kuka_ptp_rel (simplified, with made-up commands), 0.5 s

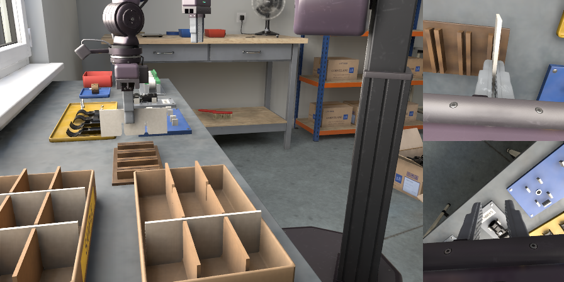R joints 147 -9 -141 102 -19 44 -156, 442 28 232, -1 0 -100, 0 100 0, 30. L joints -38 116 8 103 -54 12 -26, 409 454 83, 0 0 -100, 59 -81 0, 3. Torso joints 686. Base. Camera -74 1130 298, 37 -88 -31, -92 -39 1

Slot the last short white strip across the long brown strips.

R: PTP_REL {A1 -0.06, A2 -0.01, A3 -0.06, A4 -0.07, A5 0.02, A6 0.02, A7 -0.05}
L: PTP_REL {A1 30.91, A2 -5.38, A3 -22.90, A4 3.80, A5 -8.92, A6 0.52, A7 -9.28}
L: GRIP(0.0)
